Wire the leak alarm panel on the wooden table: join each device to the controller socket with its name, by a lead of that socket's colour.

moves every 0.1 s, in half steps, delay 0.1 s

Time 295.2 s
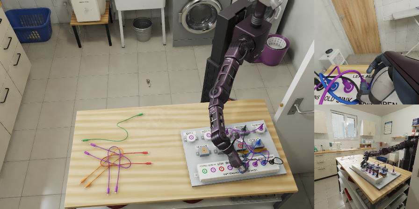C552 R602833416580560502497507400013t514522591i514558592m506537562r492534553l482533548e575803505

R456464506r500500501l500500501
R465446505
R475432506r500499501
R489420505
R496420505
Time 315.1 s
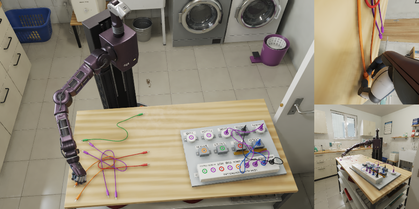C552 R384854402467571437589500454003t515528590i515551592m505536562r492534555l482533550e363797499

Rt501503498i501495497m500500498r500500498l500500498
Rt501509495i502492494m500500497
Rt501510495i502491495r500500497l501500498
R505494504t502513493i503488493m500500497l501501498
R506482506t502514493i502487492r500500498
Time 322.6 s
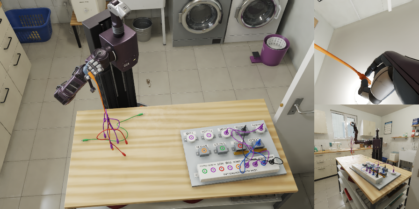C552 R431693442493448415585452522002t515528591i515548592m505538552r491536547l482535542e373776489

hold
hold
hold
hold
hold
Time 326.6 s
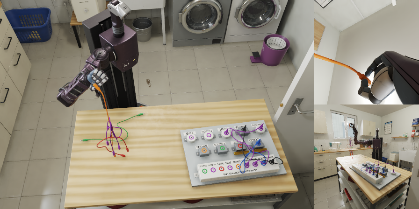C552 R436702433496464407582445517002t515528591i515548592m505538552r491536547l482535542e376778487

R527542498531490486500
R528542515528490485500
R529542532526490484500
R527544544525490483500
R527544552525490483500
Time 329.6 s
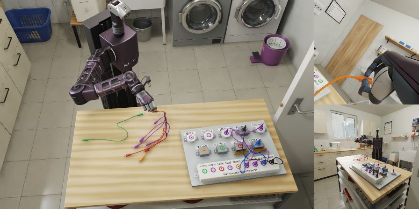C552 R490774456541580456535442426000t515533587i516544590m505538552r491536547l482535542e396767482

R565534484527500490500t501505499i501495498
R559530485525500492500t499498503i499501502m500499505r500499504l501498503
R538520493517502494500t499501503i499499502m500499510r500498509l501497508
R516508499t500502502r500498508
Rt500504501
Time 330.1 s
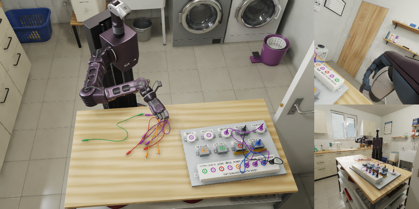C552 R503781453546584472530456416000t514533590i516544592m506536559r492534553l482533548e408769480

Rt501504498i501496497r500500501l500501501
Rt501502499i501496498m500500498r500500498l500500498
Rm500500497 B500501500
Rr500500497l500500498 B503508500
Rt500502499m500500498l500501498 B508520500
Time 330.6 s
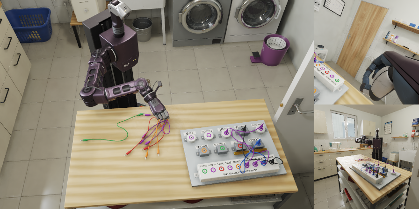C552 R503781453546584472530455416000t515534591i516543592m506536560r492534554l482532548e409769480

Rm500500498r500501498 B513534500
B517545500
Rr500501499 B520553500
Ri500498498l500500499 B520555500
R496500498 B520554501
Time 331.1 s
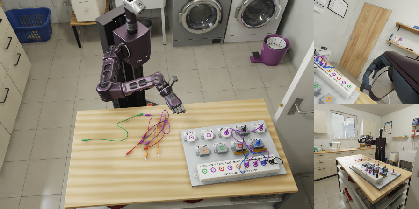C552 R525781462546584472530455416000t514534591i516543592m506536558r492535551l482534547e428769488

B517546501
B514536500
Rt501501499 B509523500
hold
hold
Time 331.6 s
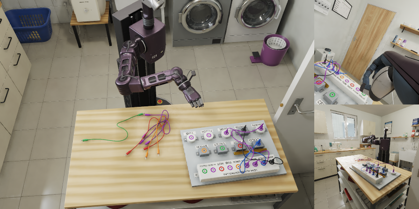C552 R546781470546584472530455416000t515534590i516543591m506536557r492535551l482533546e450769497

hold
Rt500502499
hold
hold
hold
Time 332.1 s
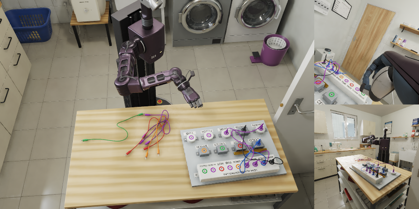C552 R544781469546584472530455416000t515534590i516543591m506536557r492535551l482533546e450769497

Rt500501499
hold
hold
R499500503
R490502499t500500499i500500499l501500501
R480508494500498504500t500495500i499507500m500500502r500500501
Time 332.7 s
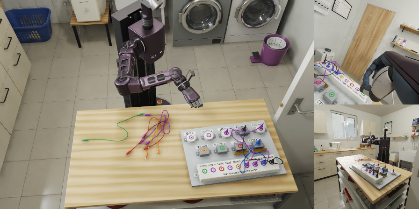C552 R544781469546584472530455416000t514534590i516543591m506536557r492535551l482533546e450769497

R463516485499494510500t500489502i499513501m500500504r500498503l500500501
R447524479498488515500t500489501i498513501m500500504r500499504l500500501
R432530474494482520500m500500502r500499503l500500501
R426534471492478526500m500500502l500500501
R423536470491476527500i500501500l500500501
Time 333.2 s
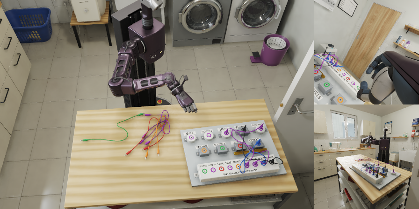C552 R534786465540588474541457419011t514523590i514556592m506536561r492534555l482533548e440771497

R422538468490474530500l500500501
R419538468489472528500i500499500l500500501
R422538468488472526500
R419540468485472526500
R419540468485472526500l501500501
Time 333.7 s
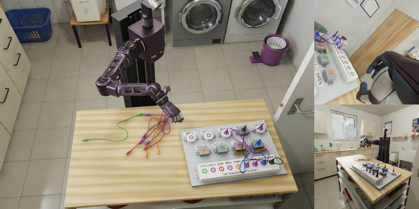C552 R514796456525593473566463435012t514522590i514557592m506536563r492533555l482533549e423774501

R419542468484472524500
R423544470484470524500
R432552476482470525500
R446560481482470525500
R465572489482472525500
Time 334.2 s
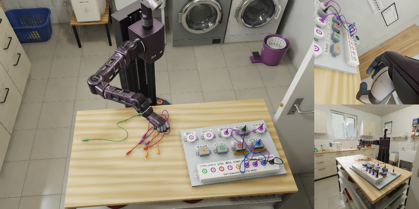C552 R494807448513593465586472458012t514522590i514557592m506536563r492533555l482533550e411778507

R481584495482472525500
R494594501484470524500e506510494
R501596502484470524500e514508489
R502596503484472524500
R503594505485474521500
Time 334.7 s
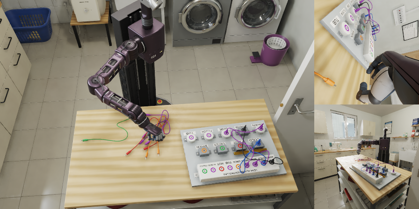C552 R489828446505589455598487484012t514522590i514557592m506536563r492533555l482533550e411780507

R502580503489480516500
R502564503491486512500
R500544504495492508500
R500526504498496504500
R500512504
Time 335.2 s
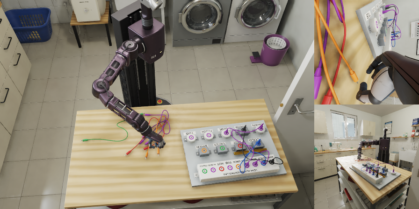C552 R489846446501585447600499501012t514522590i514557592m506536563r492533555l482533550e416784505

hold
hold
hold
R506506501t500502500i500498499m500500499
R511514498t500506499i501494498m500500498r500501499l500500499
R512524497500498500500t500502499i500497499m500500499r500501500l500499500
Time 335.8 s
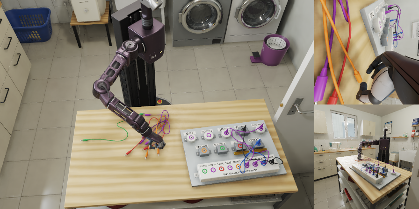C552 R489848446501585447600500501012t514522590i514556592m506536563r492533555l482533550e416785504

R511526498t501506498i501494498m500500498r500501498l500500499
R506524501t500498501i499503501m500500501r500500501l500500501
R502516503t500498501l500500501
R502508503
hold
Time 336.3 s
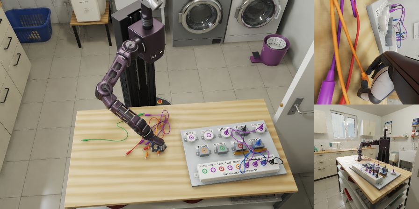C552 R491854446501585447600500502007t514525590i515554591m506536562r492534555l482533550e420787503

hold
hold
R499500506t500504500i500496500
hold
Rt500504500i500495500
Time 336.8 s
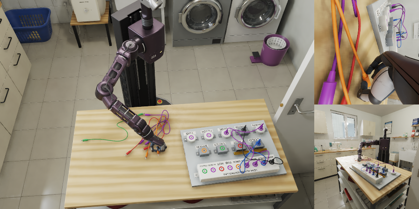C552 R491854446501585447600500502008t514524590i515555591m506536562r492534556l482533550e420787503

R499500503i500495500
hold
Rt500497500i500499500
Rt501502498i501497498m500500499r500500499l500500499
R501494502t501508495i501492495m500500498r500500497l500500498
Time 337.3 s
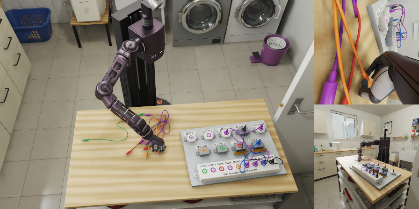C552 R490854446501585447600500502003t514527591i515550592m506536562r492534556l482533550e419787503

R501484502t502514493i503487492m500500497l501500498
R502468503502504496500t501512495i502489494m500500497l501500498
R502456503506508491500t501508497i502492496m500500497r500500498l501501498
R504450502512512488500t500505498i500494497m500500497r500500498
R507446500517516485500t501505498r500500498l500500498
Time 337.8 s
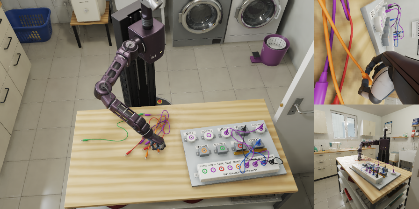C552 R490850446502586449600497499000t514529589i518548591m506536558r492534553l483533547e418786504

R513448499522520482500m500500497r500500498l500500498
R519454500522522479500i501494497r500500498
R525458499524522478500
R528460499524522478500m500501498r500500498l500500498
R531460497524524478500e515488491
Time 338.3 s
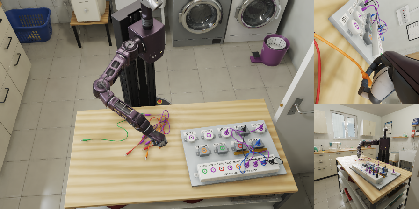C552 R494838446509593464597484482001t515528590i515548591m506536555r492534550l482534545e417784504

R531462497524524478500
R534466498524524478500
R535472500524522478500r500501499l500501500
R538478498524522478500
R540484497524524478500
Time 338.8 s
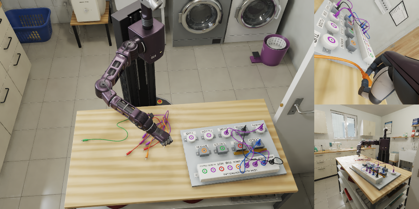C552 R502830445521596481587473458001t515528590i515548591m506537553r492534548l482534543e421782502

R546488498524524478500
R547492497524524478500r499501499l500501499
R547494497523524476500
R546494498523524476500
R546494498524522478500
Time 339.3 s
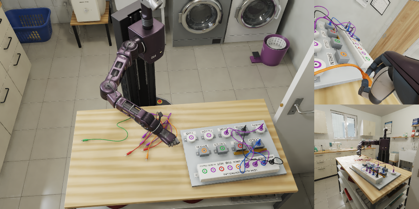C552 R513827444537593495570469436002t515528590i515548591m506537553r491535547l482535543e428782500

R546494498524522478500
R546494498524524478500e533496492
R546494498524524478500
R547494500524524478500
R545496501524524478500
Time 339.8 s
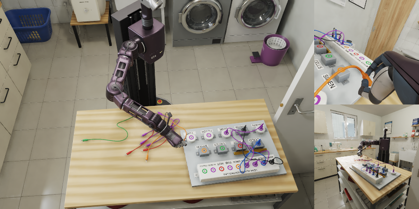C552 R525826443554584505550473418002t514528590i515548591m506537553r491536547l482535542e436782498

R544496499524524478500
R546494498524524478500
R546494498524524478500
R544496499524524478500
R539504499524522478500
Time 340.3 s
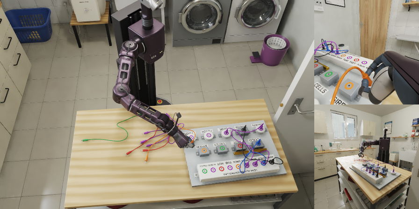C552 R537824442570571509528484405001t514528590i515548591m506537553r491536547l482535542e444786496

R533512501522522479500
R522520501517520482500
R514524503513516487500
R507524503508510490500
R504520502506504494500
